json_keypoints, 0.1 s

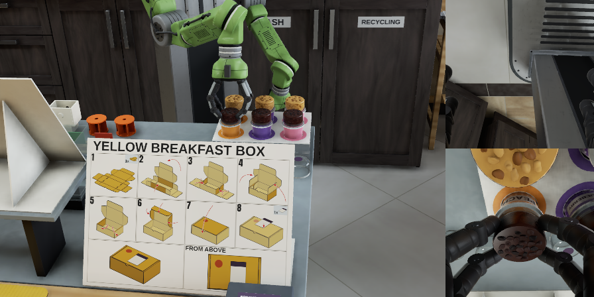R 411 -222 903, 17 -18 -97, 69 72 -1, 35, tips 18 -26 146, 18 25 146, -18 25 146, -18 -26 146. L 77 189 598, -25 0 -97, 0 -100 0, 126, tips 18 74 147, 18 -74 147, -18 -74 147, -18 74 147. Base. Camera 1596 -1004 1604, -73 47 -50, 56 83 -5
{"right": {"points": [390.2, -200.8, 1019.4, 391.7, -241.8, 903.3, 429.8, -201.9, 902.8], "thumb": [18.5, -25.8, 145.8], "index": [18.4, 25.4, 145.7], "middle": [-18.4, 25.3, 145.8], "ring": [-18.4, -25.7, 145.8]}, "left": {"points": [106.9, 189.1, 714.6, 77.0, 116.0, 598.4, 76.5, 262.1, 598.5], "thumb": [18.4, 74.0, 146.6], "index": [18.4, -74.1, 146.5], "middle": [-18.4, -74.1, 146.5], "ring": [-18.4, 74.1, 146.5]}, "base": [0.0, 0.0, 0.000]}

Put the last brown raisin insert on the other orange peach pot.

{"right": {"points": [389.2, -201.0, 1018.8, 396.2, -236.5, 902.6, 423.9, -207.4, 902.3], "thumb": [18.4, -20.8, 144.3], "index": [17.9, 18.4, 143.7], "middle": [-18.9, 17.8, 143.8], "ring": [-18.9, -18.2, 143.8]}, "left": {"points": [106.5, 189.2, 714.6, 76.6, 116.1, 598.4, 76.1, 262.2, 598.5]}}
